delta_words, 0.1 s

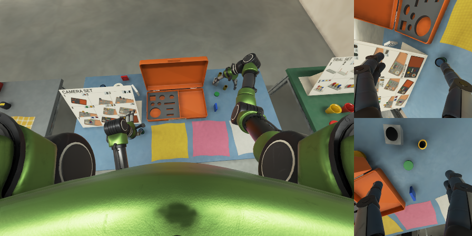R 334 796 559, 0 100 0, 97 0 -26, 126, tips 0 -75 146, 12 74 147, -12 74 147. L -248 769 274, -2 74 67, 28 65 -71, 118, tips 0 68 146, 12 -67 147, -12 -67 147. Base. Head 0 69. Camera 939, 0 93 36, 100 0 0

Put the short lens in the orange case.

R right 0 L right 6 down 11 near 9 tipnear 9 ccw 6 tipright 5 close 7t500495501i500503501m500503501 E500499
